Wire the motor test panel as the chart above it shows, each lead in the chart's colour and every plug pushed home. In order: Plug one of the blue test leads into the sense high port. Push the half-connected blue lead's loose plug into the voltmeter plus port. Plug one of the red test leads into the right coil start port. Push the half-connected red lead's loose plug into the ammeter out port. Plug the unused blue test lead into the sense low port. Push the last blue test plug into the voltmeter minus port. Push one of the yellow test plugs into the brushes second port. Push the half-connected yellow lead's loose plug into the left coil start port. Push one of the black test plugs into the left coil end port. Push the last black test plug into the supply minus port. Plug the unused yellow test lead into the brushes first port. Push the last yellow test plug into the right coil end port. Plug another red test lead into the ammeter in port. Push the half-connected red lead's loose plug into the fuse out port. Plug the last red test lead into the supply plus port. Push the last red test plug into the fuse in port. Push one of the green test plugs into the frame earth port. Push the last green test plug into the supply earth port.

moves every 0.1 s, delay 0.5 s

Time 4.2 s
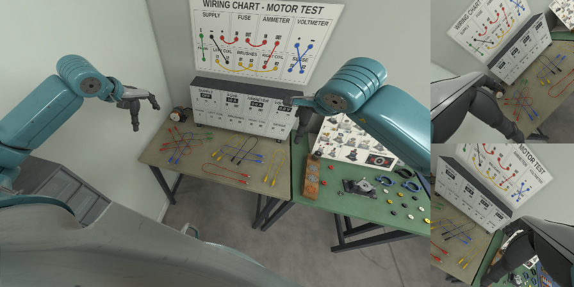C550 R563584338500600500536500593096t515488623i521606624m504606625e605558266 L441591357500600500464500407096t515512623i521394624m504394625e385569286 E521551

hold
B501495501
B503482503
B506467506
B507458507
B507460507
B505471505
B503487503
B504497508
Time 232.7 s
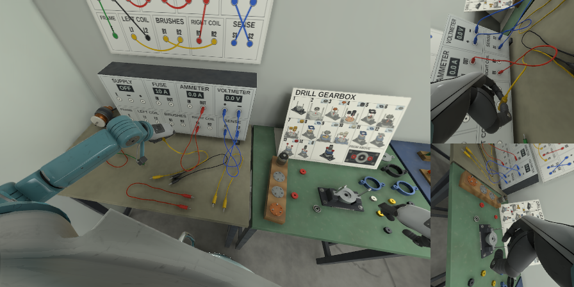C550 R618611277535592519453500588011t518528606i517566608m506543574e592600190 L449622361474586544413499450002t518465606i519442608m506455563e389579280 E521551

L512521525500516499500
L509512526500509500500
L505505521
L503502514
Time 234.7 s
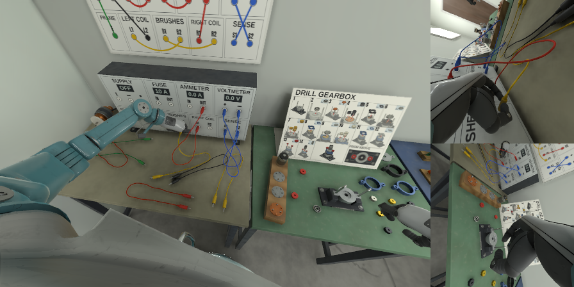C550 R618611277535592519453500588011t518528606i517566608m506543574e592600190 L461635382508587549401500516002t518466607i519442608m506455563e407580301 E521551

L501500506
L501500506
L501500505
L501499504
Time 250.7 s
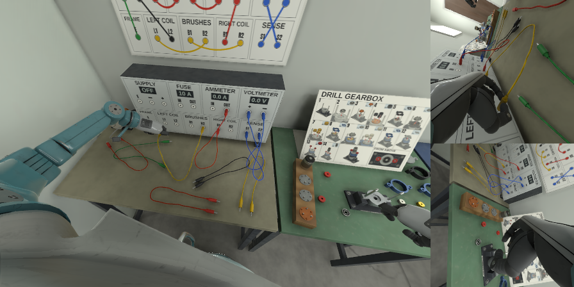C550 R618611277535592519453500588011t518528606i517566608m506543574e592600190 L439635381508587549401501515002t517465606i519443608m506455563e400578298 E521551

Lt500495498
hold
hold
hold
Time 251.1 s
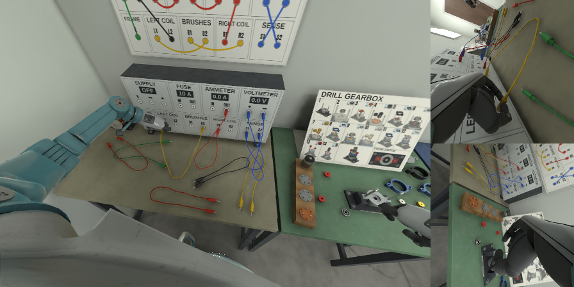C550 R618611277535592519453500588011t518528606i517566608m506543574e592600190 L439635385508587549401500516002t518466607i518443608m506455563e403578300 E521551

L500501501500501500500
L500502502500503500500
L500503503500504500500
L500503504500504500500
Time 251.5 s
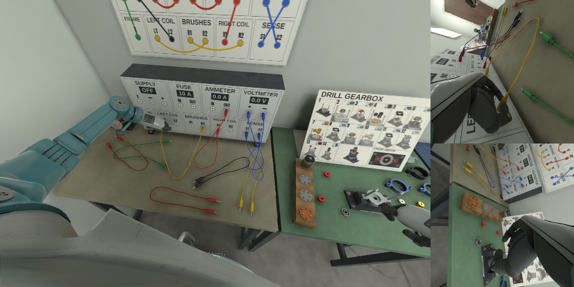C550 R618611277535592519453500588011t518528606i517566608m506543574e592600190 L439635385508587549401500515002t517466607i518443608m506455563e403578300 E521551

L501502504500503500500
L501501505
L501500505
L501498505
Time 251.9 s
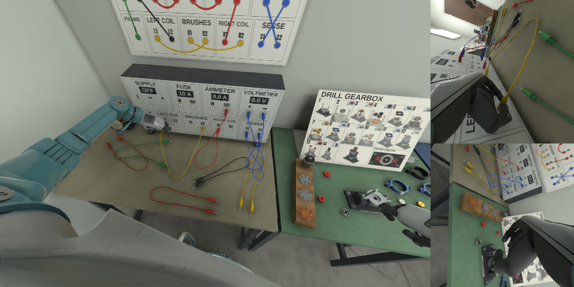C550 R618611277535592519453500588011t518528606i517566608m506543574e592600190 L439636386509587549402500518002t517466607i518443608m506455563e405577302 E521551

L501497505
Lt500494497
Lt500493497i501506497
L500499503t500492496i501508496
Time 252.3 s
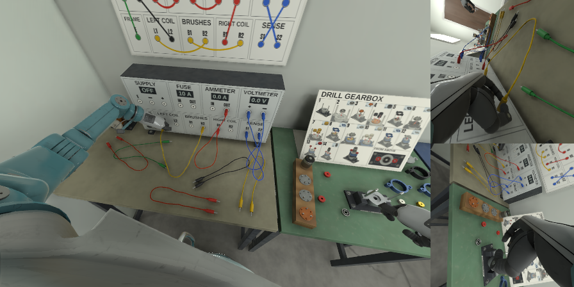C550 R618611277535592519453500588011t518528606i517566608m506543574e592600190 L439637388511587548402500522002t517466607i518443608m506455563e408577305 E521551

Lt500491495i502509495
Lt500489495i502510495
Lt501485492i503514491m500500501
L501499504500502500500t502477485i505521485
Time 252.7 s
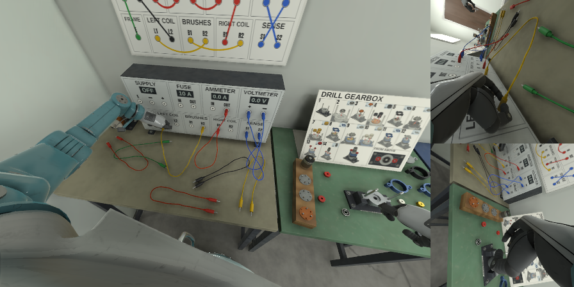C550 R618611277535592519453500588011t518528606i517566608m506543574e592600190 L440636389511587548402500522002t518466607i518443607m506455563e409577306 E521551

L501499507500503500500t502474482i505523482
L501499508500503500500m500500499
L501499509501503500500t502474482
L500498510501502500500
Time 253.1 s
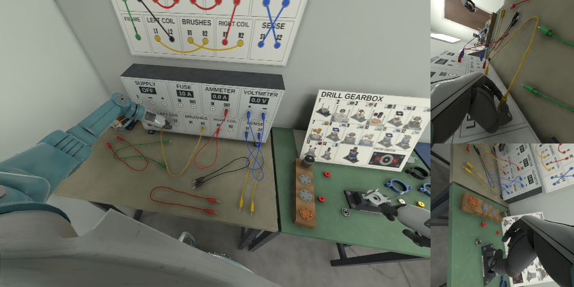C550 R618611277535592519453500588011t518528606i517566608m506543574e592600190 L440636389511587548402500521002t518465606i519443608m506455563e409576306 E521551

L501497511501502500500t501476483
L501497513501502500500
L502497513501502500500
L502498511501502500500
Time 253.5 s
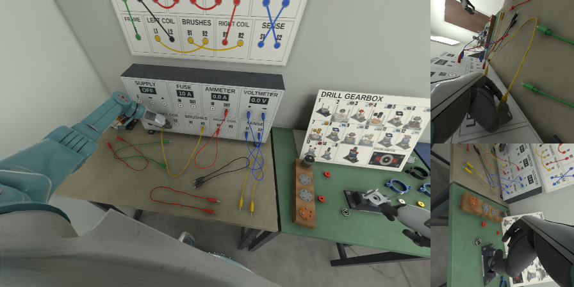C550 R618611277535592519453500588011t518528606i517566608m506543574e592600190 L440636391512587547403500526000t520464606i519443607m506455563e414575310 E521551

L503497510501502500500e528473521
Le521479515
hold
hold
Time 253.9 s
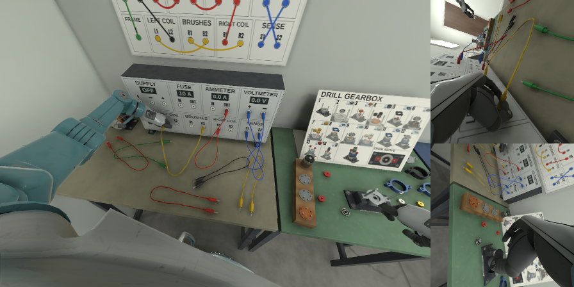C550 R618611277535592519453500588011t518528606i517566608m506543574e592600190 L440636393514587547404500529000t521462604i519442607m506455563e420571316 E521551

L500502502500500500500
hold
Lt499479487i505524483
Lt500481490
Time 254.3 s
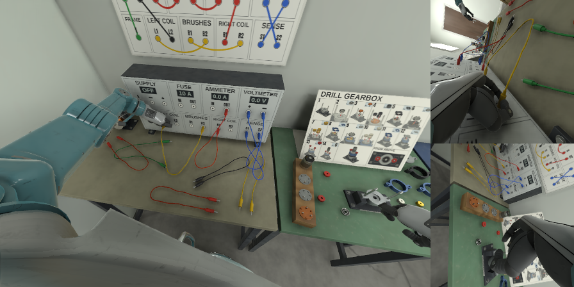C550 R618611277535592519453500588011t518528606i517566608m506543574e592600191 L439636394515588546405500532000t523461603i519442607m506455563e426564322 E521551

Lt502482490i505521484
Lt502480487
Lt502480485
Li505519483
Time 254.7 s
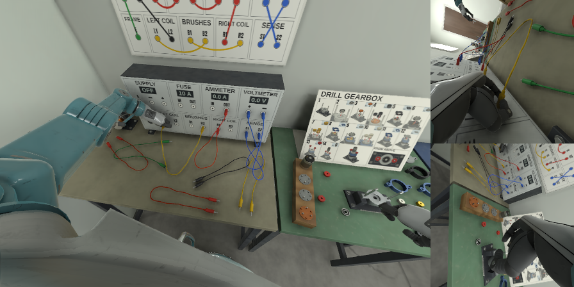C550 R618611277535592519453500588011t518528606i517566608m506543574e592600190 L439638393515588546405499532000t520457600i519445607m506455563e426565321 E521551

L500499499500500500500
Lt502481484i505518483
hold
Lt502482484i505517484
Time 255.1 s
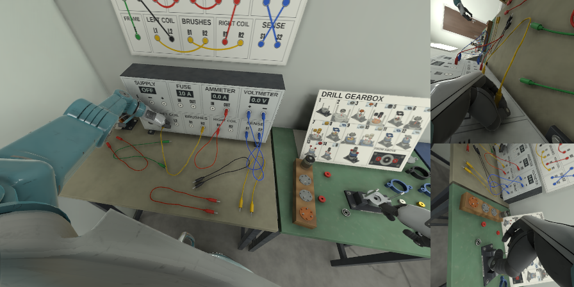C550 R618611277535592519453500588011t518528606i517566608m506543574e593599190 L439638393515588546405499532000t519457604i519449606m506455563e427565320 E521551

L500499499t502483484i505516484
Lt502484484i505515484
L500499500t502485484
Li505514486
Lt502486486i505513487
Li505512487
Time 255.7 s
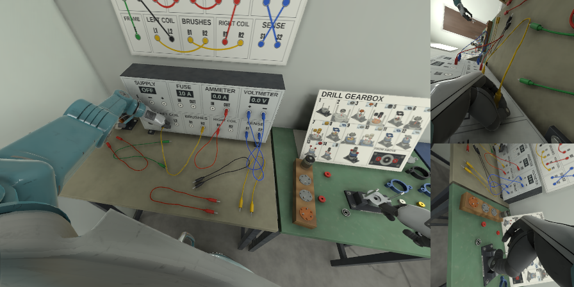C550 R618611277535592519453500588011t518528606i517566608m506543574e592599190 L439639392515588546405499532000t519457603i520449605m506455563e426565320 E521551

Lt502488488i504510489m500500501
Lt500499498i502499498m500500502
Lt498513503i499484504m500501507
Lt497520504i497478505m500501508
Lt497517505i497481504m500501507
Lt499508502i498493501m500500506
L500500501t500501502i500501500m500500503e503497502
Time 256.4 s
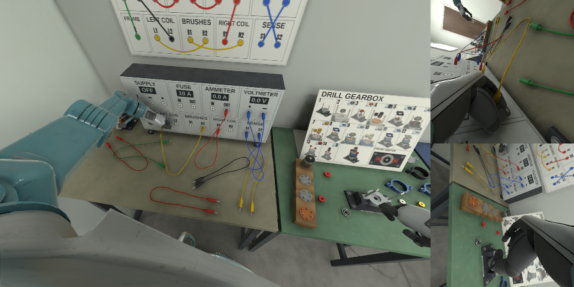C550 R618611277535592519453500588011t518528606i517566608m506543574e592599190 L439639392515588546405499532000t520458601i520450604m506455562e426565320 E521551

L500497502501500499500t499498501i500504500m500500504e507490506
L501496502501499499500t498496500m500500504e509487508
Lt497496500i500502500m500500504e505491504
Lt496496499i499502499m500500501
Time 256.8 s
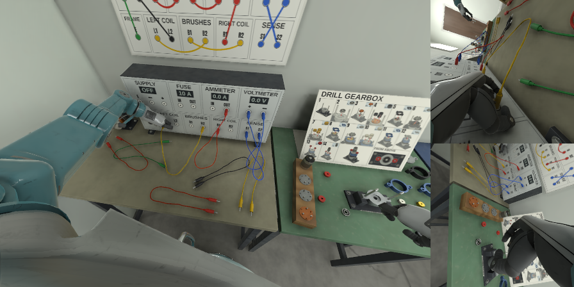C550 R618611277535592519453500588011t518528606i517566608m506543574e592599190 L439638393515588546405499532019t518476605i518428609m506456570e426565321 E521551

Lt496496499i500502499m500500499
hold
Li500501500
L504499500500502499500t497498500
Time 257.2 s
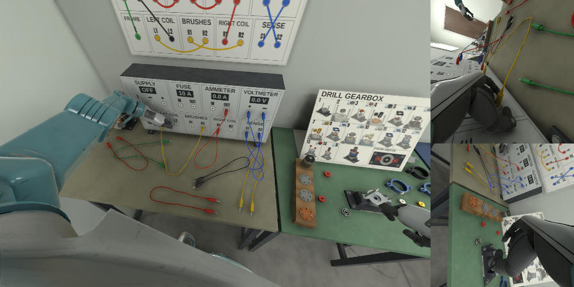C550 R618611277535592519453500588011t518528606i517566608m506543574e592599190 L439637393515587547405500531015t520474606i518431609m506457575e429561323 E521551

L506499499499503499500t496499500
L507499497498503499500t496499500i500501500
L506497496497503499500e490515491
L504496494497504500500t497500500e484521486
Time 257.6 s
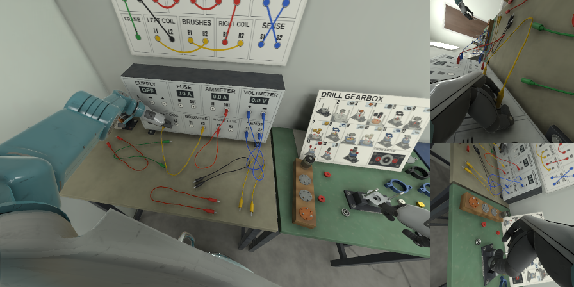C550 R618611277535592519453500588011t518528606i517566608m506543574e592600190 L439637393515587547405500531010t518470605i518433608m506457575e429561323 E521551

L498494493498503501500t498500500e483521485
L496492491498502501500e485516486
L494491492498501502500e487513487
L493493494499501503500t502500500e490510490
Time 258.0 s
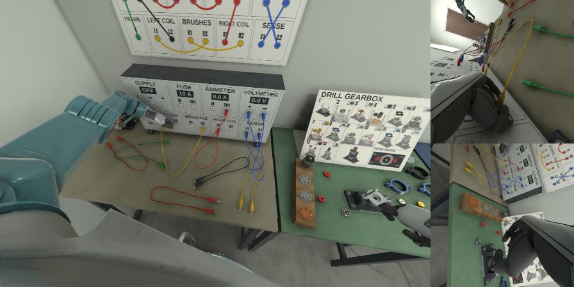C550 R618611277535592519453500588011t518528606i517566608m506543574e592600190 L441637392518588544406503534010t516470606i517434608m506457575e426565320 E521551

L495496496t502501501e494506493
Lt502501501
Lt501501500
hold
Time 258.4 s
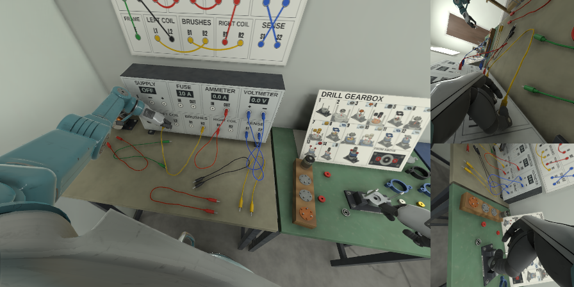C550 R618611277535592519453500588011t518528606i517566608m506543574e592600190 L439634388517590541407501537010t515470606i517434608m506457575e419573314 E521551

hold
L499497493501496500500
L498493484503492499500
L496490474504488499500
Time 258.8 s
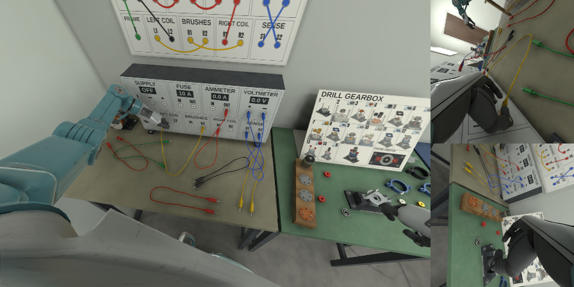C550 R618611277535592519453500588011t518528606i517566608m506543574e592599190 L438633387516590540407500537011t517471606i517434608m506457575e418574313 E521551

L497487470505485499500
L500486468506483499500
L504487467505479499500
L508489466503474499500
L512491468502471499500e498518453
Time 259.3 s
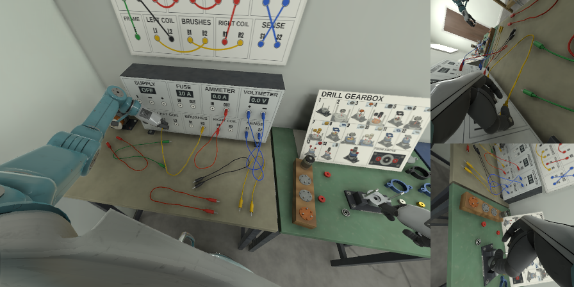C550 R618611277535592519453500588011t518528606i517566608m506543574e592599190 L437631383513589544405500530011t517471606i517434608m506457575e409583300 E521551

L516493472501470499500e512522460
L517495474500470499500e523525467
L516495475500470500500e531526472
L514495476500471500500e537526476
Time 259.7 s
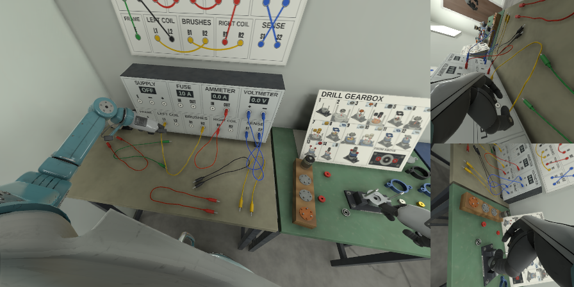C550 R618611277535592519453500588011t518528606i517566608m506543574e592599190 L437625370499586552400498501011t517471606i517434608m506457575e398590277 E521551

L512495478501473500500
L509497483500479500500
L506497490500486500500
L503499496
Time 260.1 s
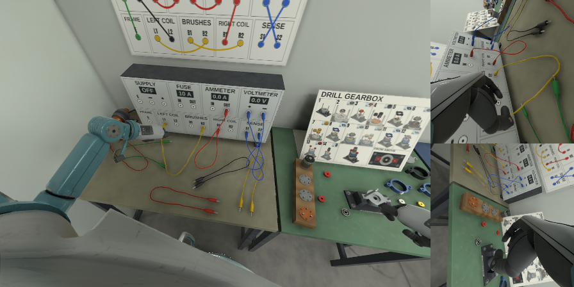C550 R618611277535592519453500588011t518528606i517566608m506543574e592600190 L442623357478585548409500459011t517472606i517434608m506457575e406600262 E521551

L501500499
hold
hold
B499499500
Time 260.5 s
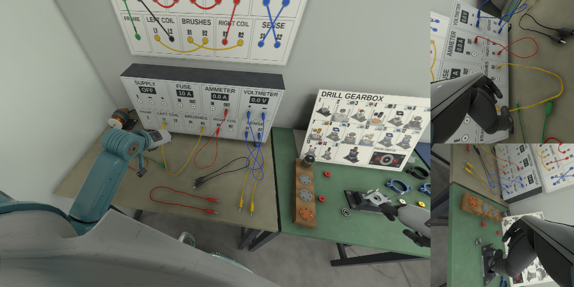C550 R618611277535592519453500588011t518528606i517566608m506543574e592599190 L446621349463585538429500430011t517472606i517434608m506457575e420607256 E521551

B493492500
B483481500
B474471500
B470467501
B473471501
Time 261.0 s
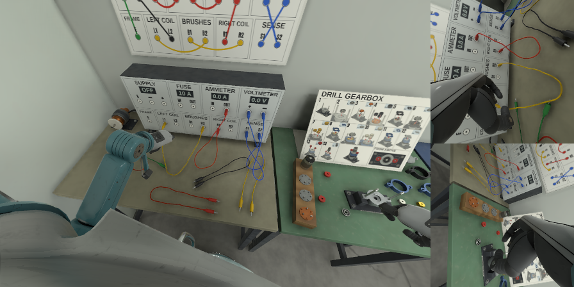C550 R618611277535592519453500588011t518528606i517566608m506543574e592599190 L447620348462585537431500428011t517472606i517434608m506457575e420607255 E521551

B482481500
hold
hold
hold
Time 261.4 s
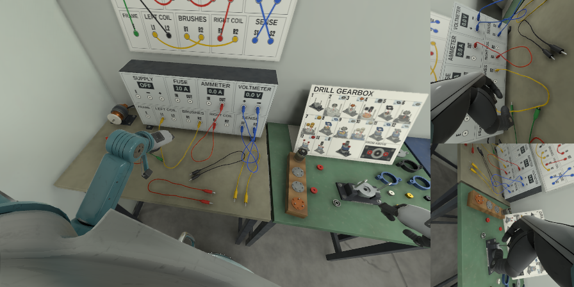C550 R618611277535592519453500588011t518528606i517566608m506543574e592600191 L447620348462585537431500428011t517472606i517434608m506457575e420607256 E521551

hold
hold
hold
hold
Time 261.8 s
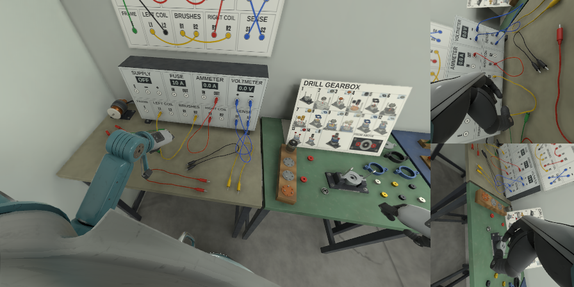C550 R618611277535592519453500588011t518528606i517566608m506543574e592599190 L447620348462585537431500428011t517472606i517434608m506457575e420607255 E521551

L504502501500496500500
L510504501500490500500
L517507503500483500500e527507507
L522510504500477500500e528506514
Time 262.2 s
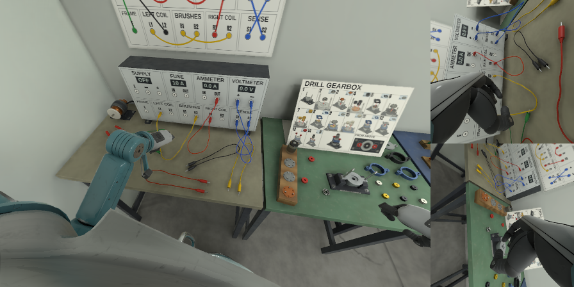C550 R618611277535592519453500588011t518528606i517566608m506543574e592599190 L447620348462585537431500428011t517472606i517434608m506457575e420607255 E521551

L526512505500472500500e528504522
L528512504500471500500e527501528
L529512505500470500500e527497533
L528512505500470500500e528494536
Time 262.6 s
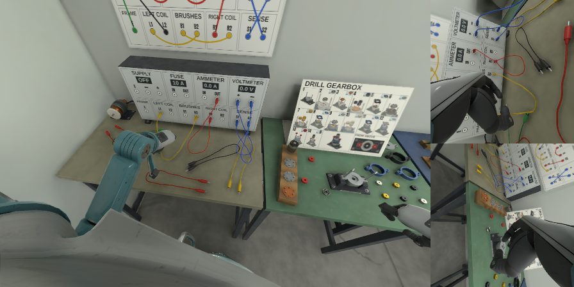C550 R618611277535592519453500588011t518528606i517566608m506543574e592599190 L451622348457585531441500419011t517472606i517434608m506457575e427609257 E521551

L528512505500470500500e535492533
L528512505500470500500e545491525
L527512504500471500500e549488520
L525514503500474500500e541485520
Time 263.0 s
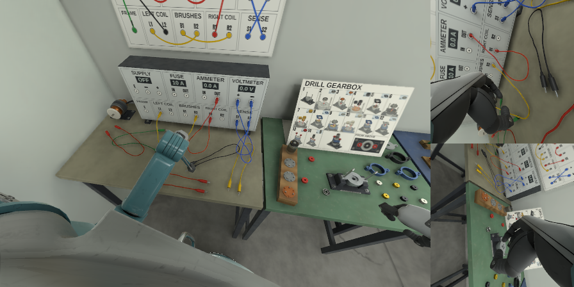C550 R618611277535592519453500588011t518528606i517566608m506543574e592599190 L462627350448585510480500402011t517472606i517434608m506457575e439610268 E521551

L517519501500480500500e524487517
L509523499500487500500e510492513
L501521498500493499500e500497507
L497515499e495500502
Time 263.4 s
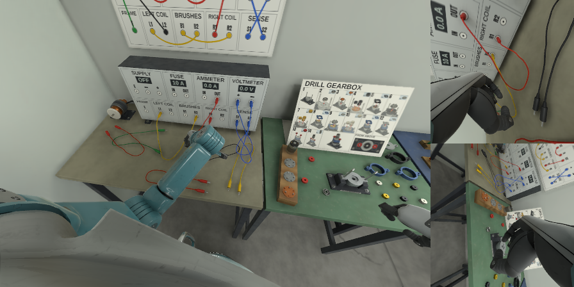C550 R618611277535592519453500588011t518528606i517566608m506543574e592599190 L473632351448585487524500403011t517472606i517434608m506457575e457606280 E521551

L498509499e495501500
hold
hold
hold
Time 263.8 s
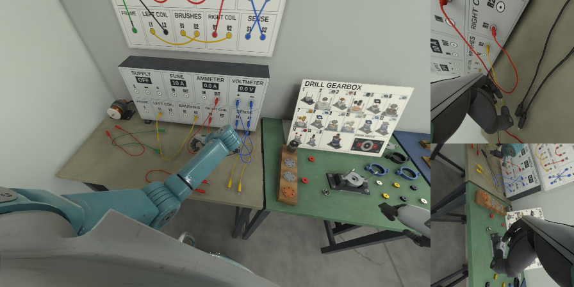C550 R618611277535592519453500588011t518528606i517566608m506543574e592599190 L478641350452585476544500410011t517472606i517434608m506457575e463602286 E521551

L499500500
hold
hold
hold
L498508503500499501500
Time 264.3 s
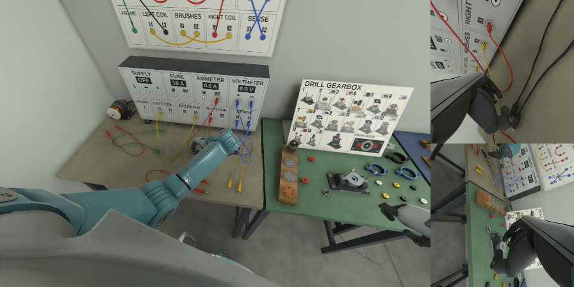C550 R618611277535592519453500588011t518528606i517566608m506543574e592599190 L478643350453585476544500410011t517472606i517434608m506457575e462602286 E521551

L495515505501497501500
L496518504
L499516501
L500512500
L500507499
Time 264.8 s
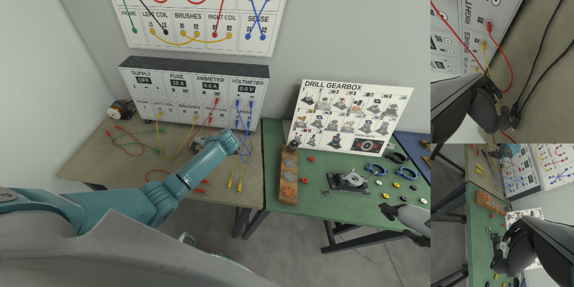C550 R618611277535592519453500588011t518528606i517566608m506543574e592599190 L478643350453585476544500410011t517472606i517434608m506457575e462602286 E521551

L500503496
L498502492
L494501491
L490501492
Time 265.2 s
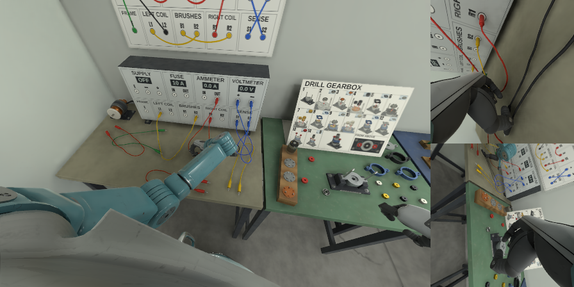C550 R618611277535592519453500588011t518528606i517566608m506543574e592599190 L476650351453585476547501412011t517472606i517434608m506457575e463601286 E521551

L491502494t501500500
L494503497
L497503498
Li500501500
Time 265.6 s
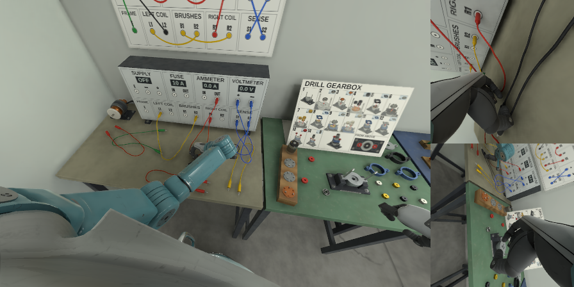C550 R618611277535592519453500588011t518528606i517566608m506543574e592599190 L476652349453585476546501411011t517471606i517434608m506457575e461603284 E521551

Lt500501501
Li500502500
hold
hold
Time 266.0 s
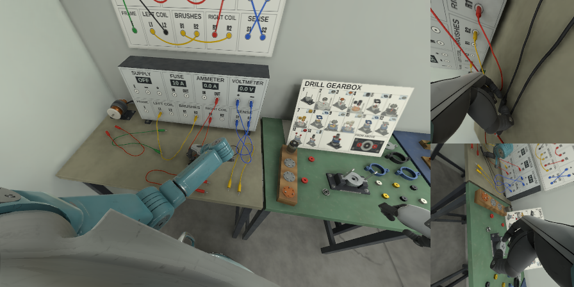C550 R618611277535592519453500588011t518528606i517566608m506543574e592599190 L473652348453585476546501411011t518471606i517434608m506457575e459604282 E521551

Lt500498501i500503500
Lt500495500i500505500
hold
Li501505500
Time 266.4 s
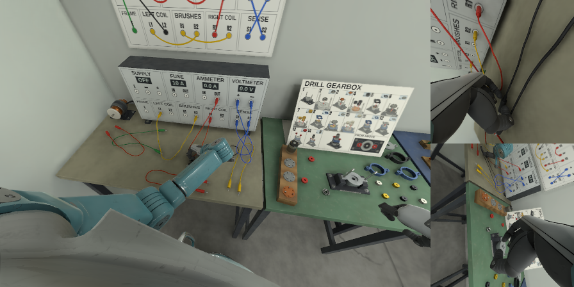C550 R618611277535592519453500588011t518528606i517566608m506543574e592599190 L473652348453585476546501411011t518472606i517434608m506457575e459604282 E521551

Li501505500
Lt500498500
Lt501501500i500500501
L500503499499500500500t501497499i500504499m500500499
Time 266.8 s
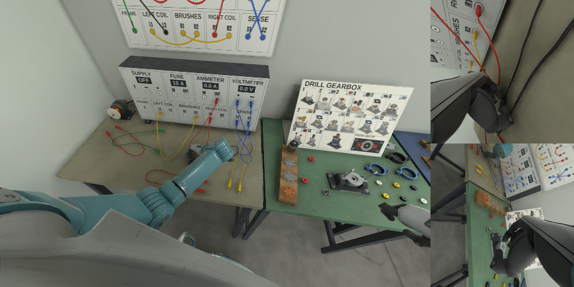C550 R618611277535592519453500588011t518528606i517566608m506543574e592600190 L473652348453585476547501411007t517469606i518438607m506457575e459604282 E521551

Lt501493497i501507497m500500497
Lt502490495i502510495
L500502499t502490495m500500497
L500499499m500500497
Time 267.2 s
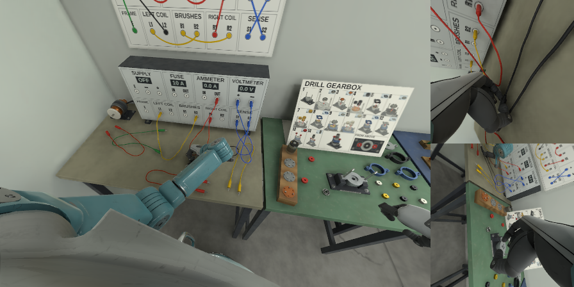C550 R618611277535592519453500588011t518528606i517566608m506543574e592600190 L473652348453585476547501412003t517467606i519441607m506457575e459604282 E521551

L500494500i501510495m500500497
L502483501t501491496i501509496m500500497
L503472503500502500500t500494497i501506498m500500497
L502469504500507500500t500495497i501505498m500500497
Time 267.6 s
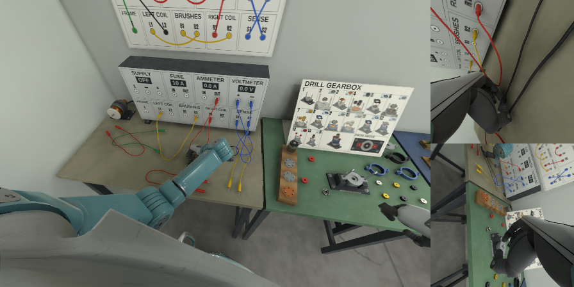C550 R618611277535592519453500588011t518528606i517566608m506543574e592600190 L473652348453585476547501412002t517466606i519442607m506457572e459604282 E521551

L499470505500513500500m500500497
L494477505500521500500m500500497
L490483506500528500500m500499498
L488488508500531500500e456504495
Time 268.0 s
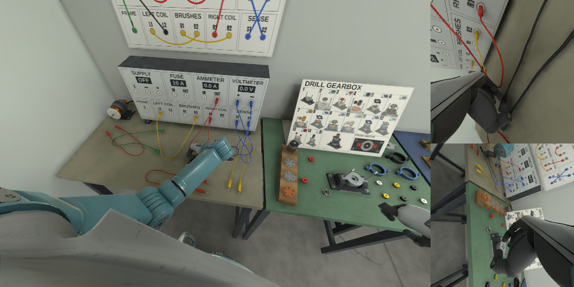C550 R618611277535592519453500588011t518528606i517566608m506543574e592599190 L473647347453585476546500411002t518466607i518443607m506456568e459604283 E521551

L489490510500529500500t501493497i501506497m500499499e456500499
L492493511500522499500t501492496i501507496e467497501
L495495511500515499500t501491496i502508496e480497502
L497497507t501495498i501505498
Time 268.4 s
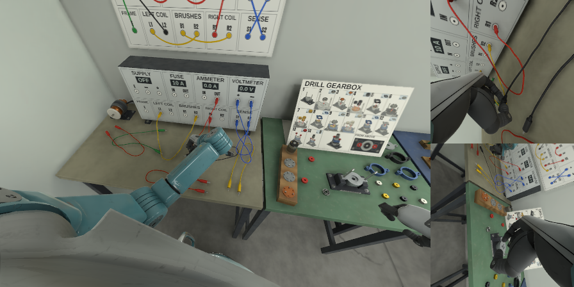C550 R618611277535592519453500588011t518528606i517566608m506543574e592599190 L472636350449585488524500403002t518466607i519443608m506456564e449606281 E521551

L499499502500502500500
hold
hold
hold
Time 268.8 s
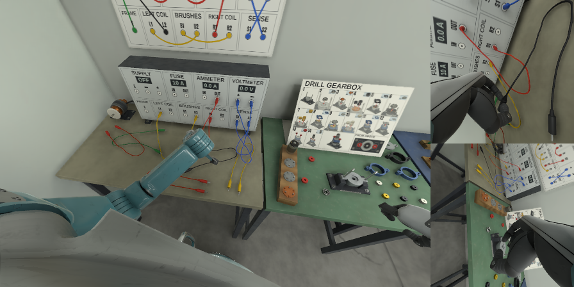C550 R618611277535592519453500588011t518528606i517566608m506543574e593599190 L468632355448585508486501401002t518466606i518443608m506455563e435605281 E521551

B503504500
B512513500
B522523501
B529530501
